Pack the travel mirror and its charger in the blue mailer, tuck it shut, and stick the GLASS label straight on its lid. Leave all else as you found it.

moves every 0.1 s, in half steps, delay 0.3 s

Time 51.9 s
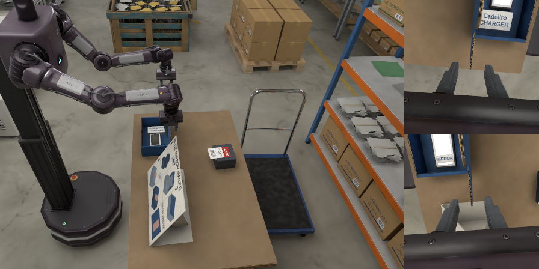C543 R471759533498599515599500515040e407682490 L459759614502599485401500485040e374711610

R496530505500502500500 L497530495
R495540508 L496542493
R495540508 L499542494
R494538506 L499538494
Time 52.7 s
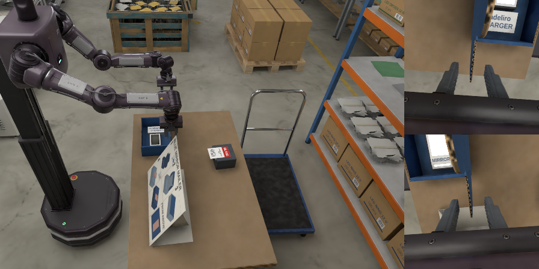C543 R471770535497599515599500514040e406685495 L460770613502599485401500486040e372712614

R493496500
hold
hold
hold
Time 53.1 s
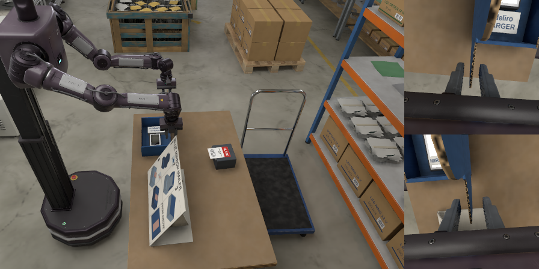C543 R471773535497599515599500514027e406685497 L459773612503599484401500485016e372712615

R493498500502504499500 L496496498500498500500
R487498501501516497500 L491496496499486498500
R479498501501528497500 L484498496500472496500
R472500500502540496500 L479498492500460496500
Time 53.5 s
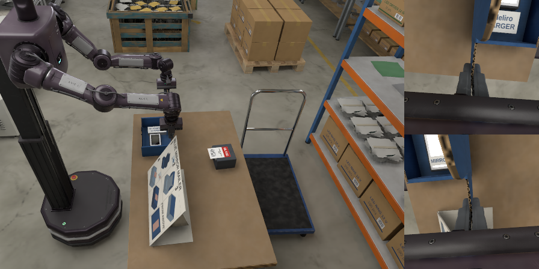C543 R471773535497599515599500514002e406685497 L459773612503599484401500485002e372712615

R469500502504548495500 L474498487499452494500
R468500505505550492500 L471498487498448492500
R469500507505552492500 L473500486498448492500
R468502509507552491500 L475502485497448490500
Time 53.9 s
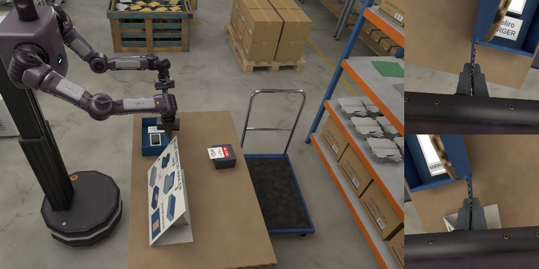C543 R468773535503599516600498494002e402691487 L457773612508599485406502467002e366717613

R469504511507550491500 L475504485496448489500
R470506513508550490500 L476506484496448489500
R471506515510550489500 L477506481495450487500
R472508516512550488500 L477506481492450486500
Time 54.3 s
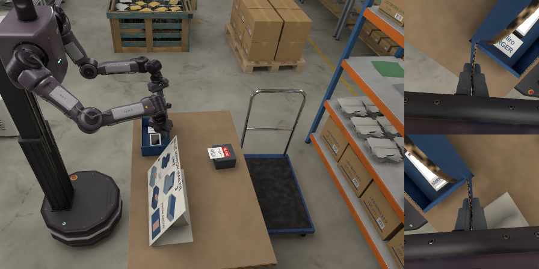C543 R462773535516598515590493456002e394699477 L452773609519598489426508433002e353725610

R474508515513550487500 L479506480491450484500
R475510517513548487500 L481508479491452484500
R477510516513546487500 L482510478489452486500
R478512518515546486500 L485510479488452484500
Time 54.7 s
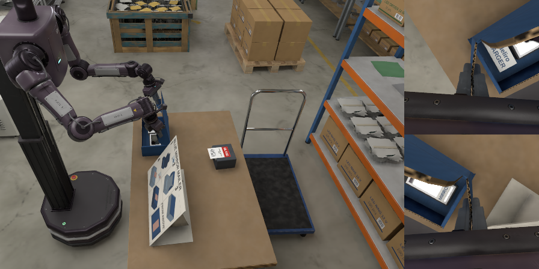C543 R456775538529595513565490425002e385707472 L447775605532595496458510410002e339729614

R479514519519546484500 L483512480487454482500
R477518516519538477500e486494473 L482516481488460475500
R475524512518528471500e506474464 L481522483491470468500
R476528507513516467500e519468473 L480526489498484464500e472494535
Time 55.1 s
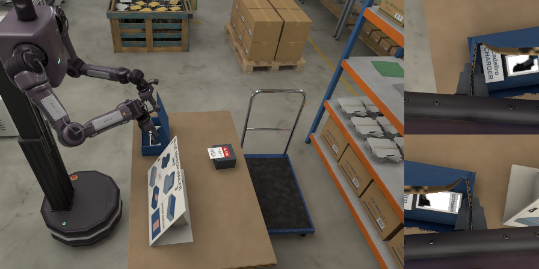C543 R452777541543590509532494406002e376712469 L443777601544590503495506400002e331730621

R478530502509504464500 L477528493502494464500e473492532
R477534497505498462500 L479530496505500462500e473496518
R479538496503498459500 L482534497506502459500e478500502
R482542497504500456500 L483538498507500456500e487502489
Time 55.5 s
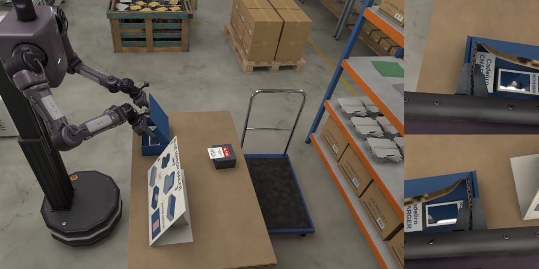C543 R447781544562578508509503400002e376708463 L440782598562578510519497402002e324729628

R485538497504500460500 L485536497506500459500
R489532497503498466522 L487530498506500466522
R492520498501498478500 L493516500504500479500
hold
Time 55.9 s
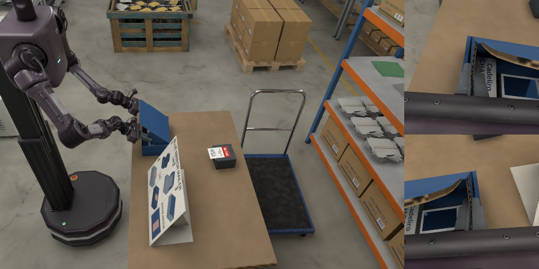C543 R443789543583555511510505401002e380709469 L436789597583554513518495402002e318728630

R497500499499500498500
R500498500
L497502499
L496500500
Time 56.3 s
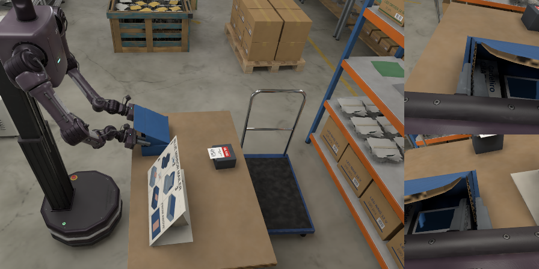C543 R442794543591540512511505401019e377715478 L434794597591539513517495402003e319729626

R482490497 L479490496
R458480495499498498503 L458480495500500500495
R441470486498492497500 L443470506502508503500
R438460481498484492512 L442462523502518508485
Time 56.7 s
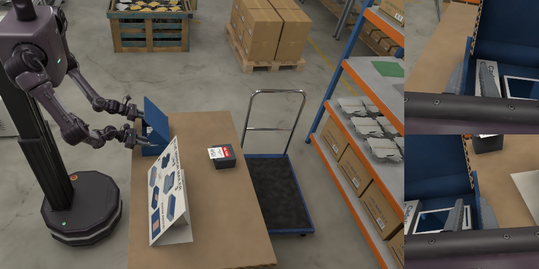C543 R442794543591539512511505401024e377716478 L434794597591539514517495402024e319729626

R458452472496466486500e493468430 L462458550505534516500e454448611
R482450466494448478521e495448408 L489458576506550522487e468426630
R494450462492440475500e502432408 L510468576507560524500e505414634
R493450460493440476507 L519482563508562521500e543418616
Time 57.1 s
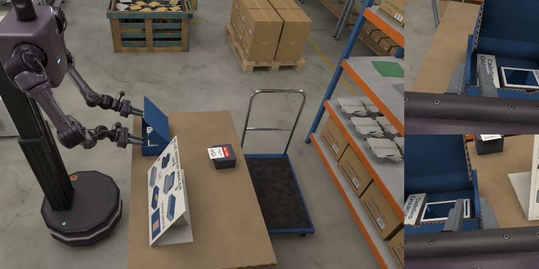C543 R431788540591537517517503402024e375714471 L424788598590542508511496401013e309725636

R491450461493440476500e500424428 L527502547508564514500
R488452468493438476503e485432435 L531518528506566510500
R488454484493438476500e491442454 L534526519505566509500
R493454504493438476500 L535528516507564508500
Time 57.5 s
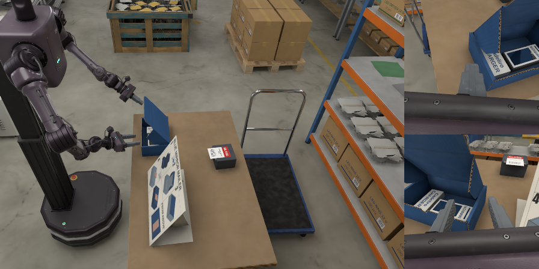C543 R428777532582525552555492417052e375700453 L424781613579556475470501405000e309708663

R498460520491440477500e516460488 L535528516504560507500
R503464528492446479500e520470498 L532526516503556505500
R502464531493446481500 L529522513503550505500
R500464535492442479500 L521516508503540505500
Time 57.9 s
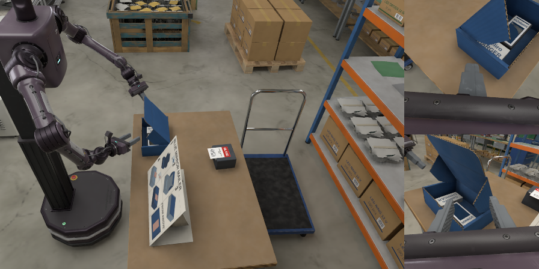C543 R426766529550516585585474455055e375685442 L432787618552564443424502435000e335705667

R499464533493440476500e544474523 L513506506504528502500
R498462532493440476500 L503500505
R497464527492446479500 L497498502
R497472523493458483500
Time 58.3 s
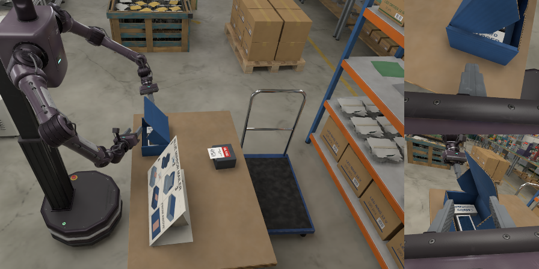C543 R427758537514516598590458494055e382679444 L439792621527566430407500464000e360701658

R497482515497474490500e529488525 L496498500500500500500
R499492505498488497500e509504511
Re502504503
hold
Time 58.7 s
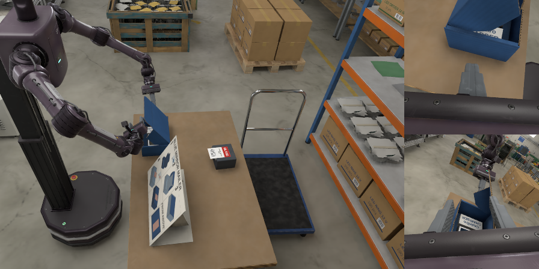C543 R427752541483521596581447525055e390674450 L439792621525566430406500467000e361701658

hold
hold
L497498499
R499498503 L496498498
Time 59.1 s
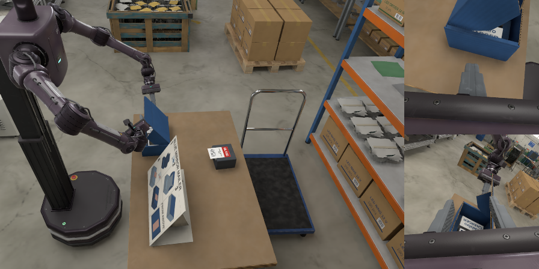C543 R427752542478522595578446530055e391673450 L439792621525567430406500467000e361701658

hold
hold
hold
B502502496
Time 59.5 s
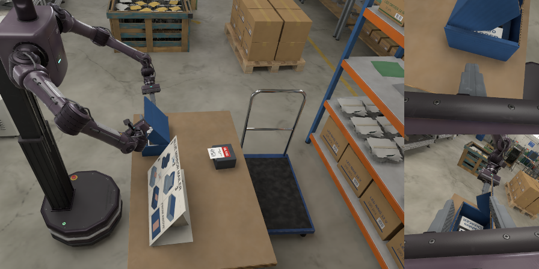C543 R427751542478522595578446530055e391673451 L439793621525566429406500467000e361701658

B510508483
B521517465
R505500504500500500500 B531524451
B535527445
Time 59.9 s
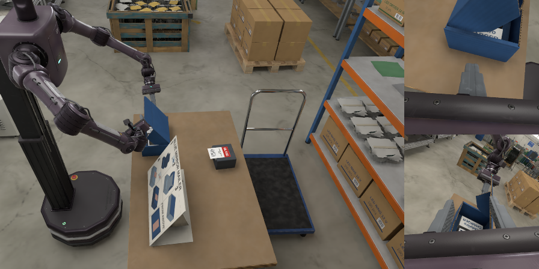C543 R427751542479522595579446529055e391673451 L440792620524567429405500468000e361701658

B534526447
B527521456
B516513473
hold
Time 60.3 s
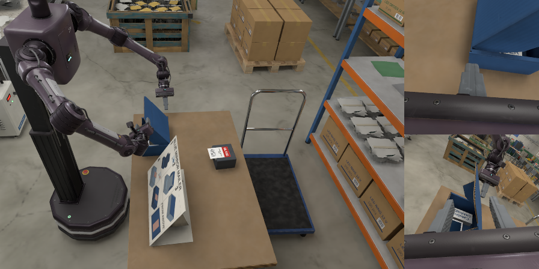C543 R438752537494522597582446517055e388674452 L462793613513566426402500482000e387701660

hold
hold
hold
hold
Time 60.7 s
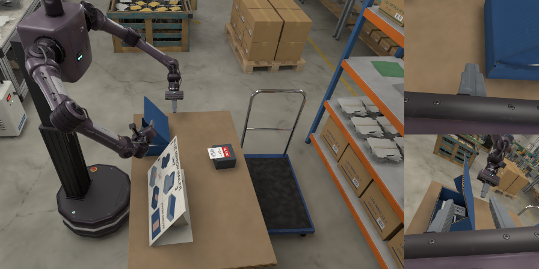C543 R441751534500522598583446512055e385673452 L470793608508567426401500489000e402701662

hold
R499500503
hold
hold
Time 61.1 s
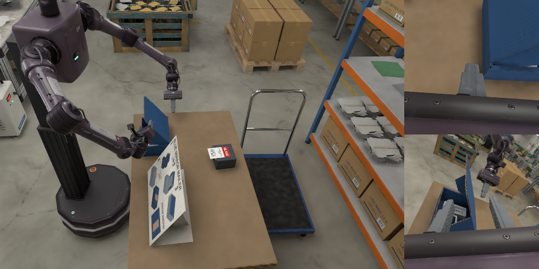C543 R441751534500522598583446512055e385673452 L470793608508567426401500489000e402701661

hold
R491508517501500495500 L491514480
R485518534501500490500 L487532459
R486520543501500490500 L482540450
